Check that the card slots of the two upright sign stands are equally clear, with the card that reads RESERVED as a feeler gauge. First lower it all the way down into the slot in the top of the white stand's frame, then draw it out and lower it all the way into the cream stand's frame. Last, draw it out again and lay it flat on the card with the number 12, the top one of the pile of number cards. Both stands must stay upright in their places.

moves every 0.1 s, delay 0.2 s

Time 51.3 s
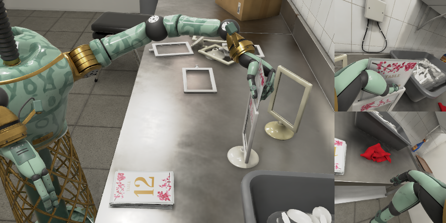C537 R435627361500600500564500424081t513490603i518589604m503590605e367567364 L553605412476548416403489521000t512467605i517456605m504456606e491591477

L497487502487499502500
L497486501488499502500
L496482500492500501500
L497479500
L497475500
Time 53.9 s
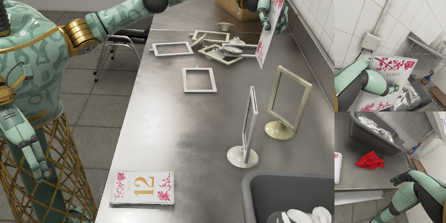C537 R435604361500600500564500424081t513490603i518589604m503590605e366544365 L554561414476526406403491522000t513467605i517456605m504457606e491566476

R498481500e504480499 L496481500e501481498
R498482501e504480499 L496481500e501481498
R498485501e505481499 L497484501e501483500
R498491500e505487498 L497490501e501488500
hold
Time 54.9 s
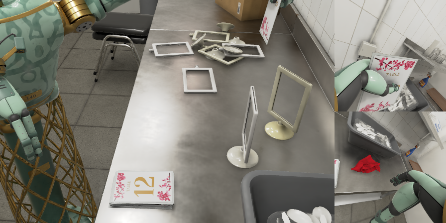C537 R435592361500600500564500424081t513490603i518589604m503590605e367532364 L554549414476526406403491522000t513467605i517456605m504457606e491554477

L499504503502497499500t500490497i500505498m500505498
L503509507504493498500
L509515512507488496500i499506498
L514521516510485496500t500490496i499505498
L519527519511482495500
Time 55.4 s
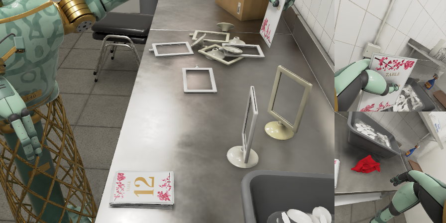C537 R435592361500600500564500424081t513490603i518589604m503590605e367532364 L556552416484531406401493514000t513466605i518456605m504457606e490554479

L524530521511481494500
L526530522511483495500
L526530522511484496500
L527530522510485496500
L526528520509486496500
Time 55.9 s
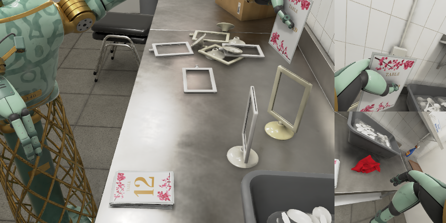C537 R435592361500600500564500424081t513490603i518589604m503590605e367532364 L573570428520551416402504479000t512466604i517456605m504458606e490555481

L523526518507488496500
L518520514506491497500
L511513510504494498500
L504507505502496499500
L499502502
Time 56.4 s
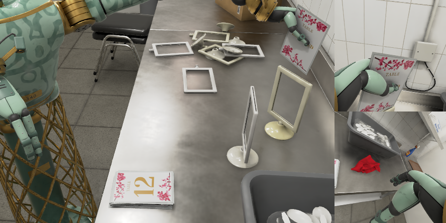C537 R435592361500600500564500424081t513490603i518589604m503590605e367532364 L586583437537558428408512463000t512466604i517456605m504458606e493560474

hold
hold
hold
hold
hold
L494499500
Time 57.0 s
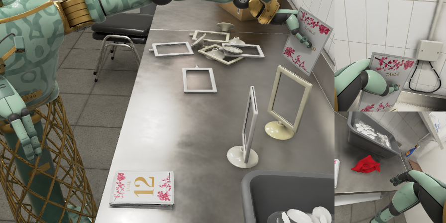C537 R435592361500600500564500424081t513490603i518589604m503590605e367532364 L588584438539559429409513461000t512466604i517456605m504458606e494562471

hold
hold
hold
L495502499
L495506499501501499500
L496507499501502499500
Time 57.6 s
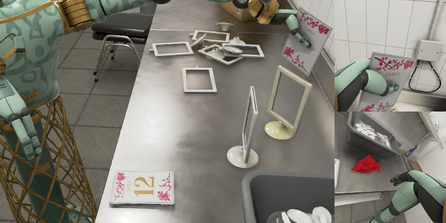C537 R435592361500600500564500424081t513490603i518589604m503590605e367532364 L588584438539559429409513461000t512466604i517456605m504458606e494562471

L496506500
L496504500500500499500
hold
hold
hold
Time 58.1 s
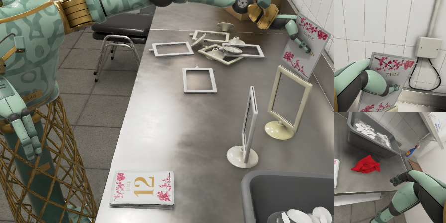C537 R435592361500600500564500424081t513490603i518589604m503590605e367532364 L588587437539559429409515462000t512466604i517456605m504458606e495564472

Lt499490496i500504498m500505497
hold
L495499499
hold
L494499499
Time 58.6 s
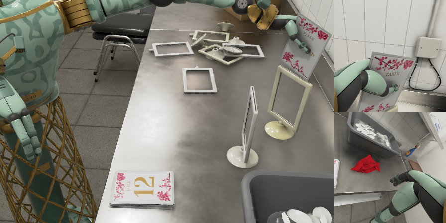C537 R435592361500600500564500424081t513490603i518589604m503590605e367532364 L588588437539559429409515462000t512466604i517456605m503458605e495564472

hold
L495499500
hold
hold
L497499500
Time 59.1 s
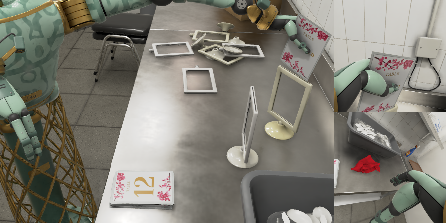C537 R435592361500600500564500424081t513490603i518589604m503590605e367532364 L587588437539559429409515462000t512466604i517456605m503458605e495563472

L498499501
hold
hold
hold
L495501500
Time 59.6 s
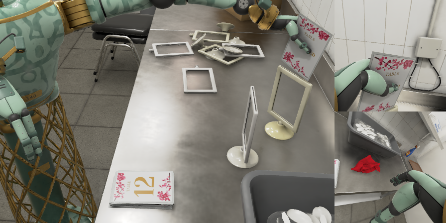C537 R435592361500600500564500424081t513490603i518589604m503590605e367532364 L588588437539559429409515462000t512466604i517456605m503458605e495564471

L495503500
L495505500
L495505500
L495503500
hold
hold
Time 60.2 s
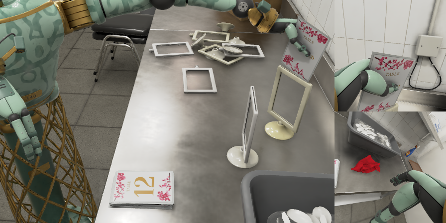C537 R435592361500600500564500424081t513490603i518589604m503590605e367532364 L588590437539559429409515462000t512466604i517456605m503458605e495565471

hold
L495499500498501499500t499492497i500502500m501504498
L495499501497501499500t500493498
L495501502495501498500t500494498m501503498
L494502503492501498500m500503499
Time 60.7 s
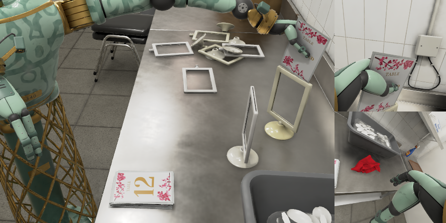C537 R435592361500600500564500424081t513490603i518589604m503590605e367532364 L588590437539557428408515463000t512466604i518456605m504458605e495566472

L494503505492500499500t500495499
L495502506493499499500m500503499
L495503505493500499500
L495504504493500500500t500495498
L495506504495500501500
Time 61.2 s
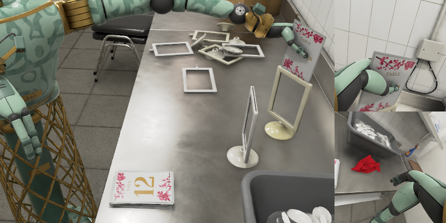C537 R435592361500600500564500424081t513490603i518589604m503590605e367532364 L588592439540545420409512461000t512467605i518456605m504457606e495571476

L496507504496500501500
L496506504497499500500m500502499
L496503502498499500500
L496500501
hold
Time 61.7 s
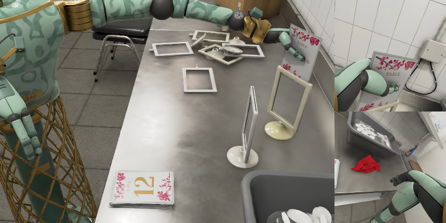C537 R435592361500600500564500424081t513490603i518589604m503590605e367532364 L588595441540540417409508460000t512467604i518456605m503457606e494575477

L495499499
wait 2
L496498500
hold
L496499499499500500500
L496502499497500499500
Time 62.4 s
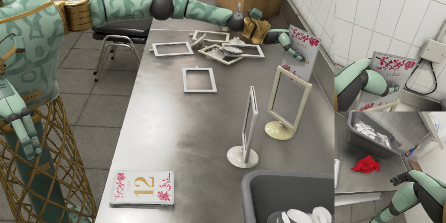C537 R435592361500600500564500424081t513490603i518589604m503590605e367532364 L588596441540540417409507460000t512467604i518456605m503457606e494575477

L495506499494498498500
L495509500491497498500
L496511500490497498500
L497512500489496498500
L497512500491495499500
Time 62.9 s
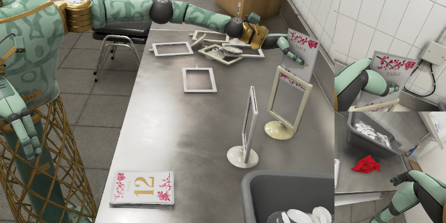C537 R435592361500600500564500424081t513490603i518589604m503590605e367532364 L588599441543530415410505457000t512467604i518456605m503457606e494581478

L496512500495495500500
L496509498500496502500
L497506497505496504500
L497502496508496505500
L497500495508496505500
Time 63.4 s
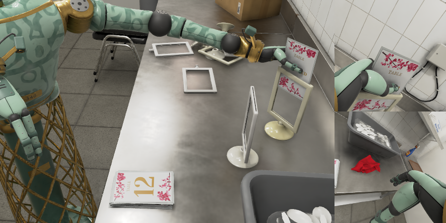C537 R435592361500600500564500424081t513490603i518589604m503590605e367532364 L588605440549523416414500449000t512467604i518456605m503457606e493586477

L498499496507497504500
L499499497505498503500
L498499499504499502500
hold
hold
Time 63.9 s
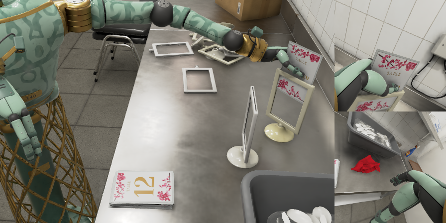C537 R435592361500600500564500424081t513490603i518589604m503590605e367532364 L589606438552536422417500445000t512467604i518456605m503457606e495579475

hold
hold
hold
L497499500
hold
L497500500
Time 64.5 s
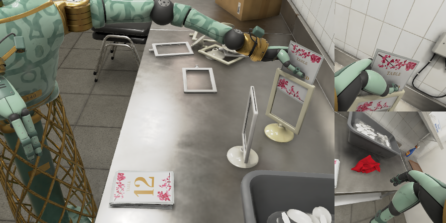C537 R435592361500600500564500424081t513490603i518589604m503590605e367532364 L589606438552538423417501444000t512467604i518456605m503457606e495578474

hold
hold
hold
L496500499501501501500t500496499i500500499
L496501499502502503500
L496502499503503505500t500497499
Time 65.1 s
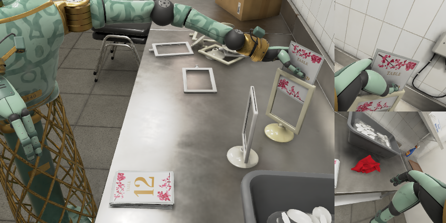C537 R435592361500600500564500424081t513490603i518589604m503590605e367532364 L589606438551539423417500445000t512467604i518456605m503457606e495577473

L497498499504502505500i500501500m500502499
L500496498505500503500t501497499
L502497497505498500500
L499499497503497500500
L497499499502498500500
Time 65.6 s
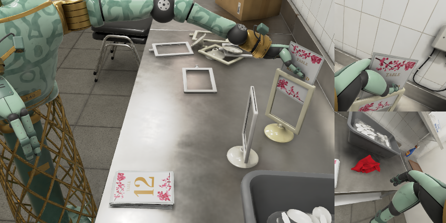C537 R435592361500600500564500424081t513490603i518589604m503590605e367532364 L590606437547547425415499447000t512467604i518456605m503457606e496573465

L495497500501499499500
L494498501
hold
hold
hold
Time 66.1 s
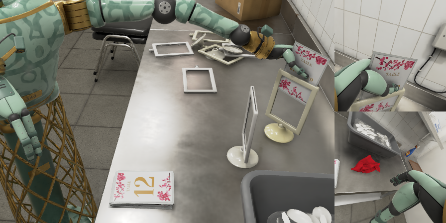C537 R435592361500600500564500424081t513490603i518589604m503590605e367532364 L591605436549548427417501445000t513467605i518456605m503457606e496572464

hold
hold
L494499501
hold
hold
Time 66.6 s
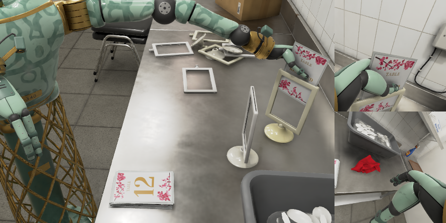C537 R435592361500600500564500424081t513490603i518589604m503590605e367532364 L591606436549549427417501445000t513467605i518456605m503457606e496572465

hold
Lt500498500m500501500
Lt500499500i500501500
L496500500t500501500i500499500m500499500
Lt500502500i500497500m500498500
L495499500t500503500i500496500m500496500
